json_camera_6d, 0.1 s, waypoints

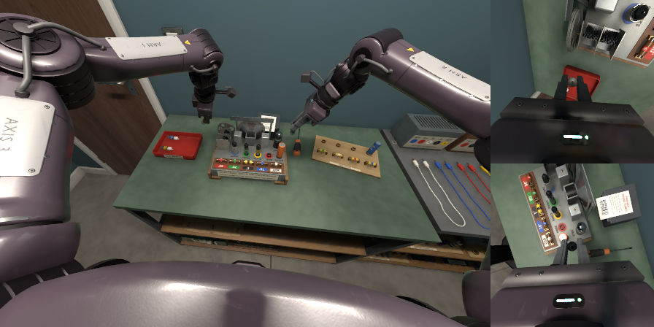R 178 -138 592, -44 40 80, 34 -76 56, 17. L -155 -184 666, -17 35 92, 1 93 -36, 17. Base. Camera 607, 0 -60 -80
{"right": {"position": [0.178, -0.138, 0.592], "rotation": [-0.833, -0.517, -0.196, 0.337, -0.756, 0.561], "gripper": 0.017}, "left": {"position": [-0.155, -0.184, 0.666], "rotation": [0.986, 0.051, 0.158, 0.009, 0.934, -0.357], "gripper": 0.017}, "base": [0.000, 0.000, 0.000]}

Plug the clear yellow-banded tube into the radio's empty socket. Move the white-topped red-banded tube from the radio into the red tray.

{"right": {"position": [0.117, -0.126, 0.588], "rotation": [-0.872, -0.390, -0.296, 0.154, -0.792, 0.591], "gripper": 0.000}, "left": {"position": [-0.222, -0.190, 0.699], "rotation": [0.944, 0.159, 0.290, -0.065, 0.949, -0.308], "gripper": 0.000}, "base": [0.000, 0.000, 0.000]}
